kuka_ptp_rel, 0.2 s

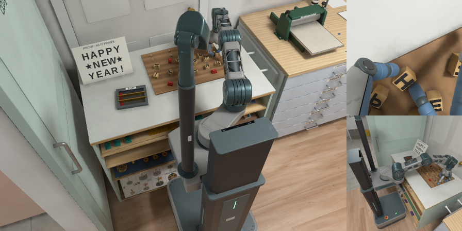R joints 58 -44 62 45 0 74 -122, 667 -267 33, 0 0 -100, -31 95 0, 30, tips 0 -24 158, 124 0 138, 0 24 157, -124 0 138. Torso joints 584. Base. Camera -624 350 1206, 60 -15 -78, -30 -95 -5

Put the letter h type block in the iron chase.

PTP_REL {A1 -0.05, A2 0.03, A3 0.02, A4 -0.03, A5 0.04, A6 0.01, A7 -0.02}
GRIP(28.0)
SET_thumb({thumb_x 0.0, thumb_y 2.5, thumb_z 0.0})
SET_middle({middle_x 0.0, middle_y -2.1, middle_z 0.0})
